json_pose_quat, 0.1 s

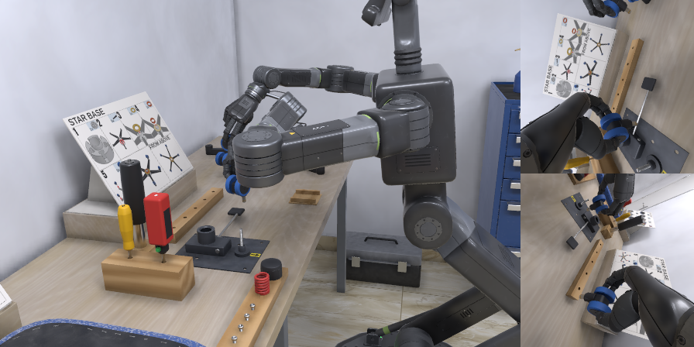R 555 -170 197, 47 -9 -88, 18 98 0, 41, tips 14 19 124, 24 74 125, 6 75 125, -10 43 56, -22 42 50. L 447 128 168, 22 41 -89, -89 45 -2, 41, tips 15 -18 124, 24 -74 125, 6 -74 125, -10 -43 56, -22 -41 51. Base. Camera 72 1288 591, 25 -91 -32, -97 -25 -4
{"right": {"position": [0.555, -0.170, 0.197], "rotation": [0.244, 0.088, 0.965, -0.023], "gripper": 0.041, "thumb": [0.014, 0.019, 0.124], "index": [0.024, 0.074, 0.125], "middle": [0.006, 0.075, 0.125], "ring": [-0.010, 0.043, 0.056], "little": [-0.022, 0.042, 0.050]}, "left": {"position": [0.447, 0.128, 0.168], "rotation": [0.208, -0.513, 0.825, 0.118], "gripper": 0.041, "thumb": [0.015, -0.018, 0.124], "index": [0.024, -0.074, 0.125], "middle": [0.006, -0.074, 0.125], "ring": [-0.010, -0.043, 0.056], "little": [-0.022, -0.041, 0.051]}, "base": [0.000, 0.000, 0.000]}

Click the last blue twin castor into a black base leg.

{"right": {"gripper": 0.026, "thumb": [0.017, 0.057, 0.111], "index": [0.022, 0.054, 0.120], "middle": [0.005, 0.055, 0.118], "ring": [-0.010, 0.043, 0.055], "little": [-0.021, 0.041, 0.051]}, "left": {"position": [0.447, 0.127, 0.168], "rotation": [0.209, -0.512, 0.824, 0.120], "gripper": 0.026, "thumb": [0.019, -0.056, 0.111], "index": [0.022, -0.054, 0.119], "middle": [0.005, -0.055, 0.119], "little": [-0.021, -0.041, 0.051]}, "base": [0.001, -0.044, 0.024]}
